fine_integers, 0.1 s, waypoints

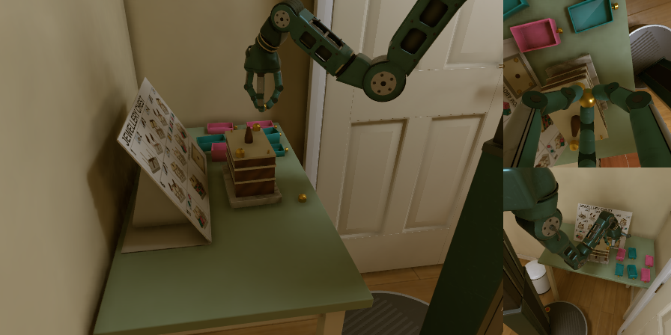R 442 241 1003, 0 0 -100, -95 -31 0, 15, tips 0 -15 152, 14 8 152, -15 9 152. Base. Camera -320 776 1331, 73 -48 -49, -55 -83 -1
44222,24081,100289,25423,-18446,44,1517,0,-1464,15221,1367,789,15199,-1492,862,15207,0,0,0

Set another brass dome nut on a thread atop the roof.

46375,31983,97890,26478,-16934,51,86,0,-173,14584,-252,-206,14267,66,-14,14364,-8,0,-5
